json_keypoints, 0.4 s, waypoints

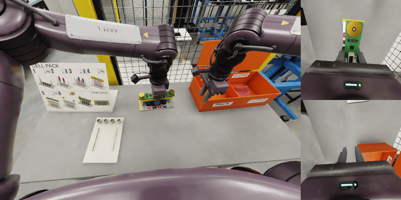R 425 -283 232, 0 0 -100, 100 3 0, 25. L 451 -70 206, 0 0 -100, 100 3 0, 31. Base. Head -6 53. Camera 131 -10 628, 60 -6 -80, -10 -100 0
{"right": {"points": [424.8, -282.8, 351.9, 402.6, -283.6, 231.9, 447.6, -282.4, 232.0]}, "left": {"points": [451.3, -69.3, 326.2, 476.8, -69.0, 206.1, 425.3, -70.4, 206.2]}, "base": [0.0, 0.0, 0.000], "head": [-0.099, 0.919]}

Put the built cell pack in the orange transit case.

{"right": {"points": [423.7, -282.6, 352.4, 401.6, -283.4, 232.3, 446.6, -282.2, 232.5]}, "left": {"points": [450.2, -69.0, 328.4, 460.0, -69.2, 208.4, 440.0, -69.7, 208.5]}, "base": [2.6, -9.1, 0.000]}
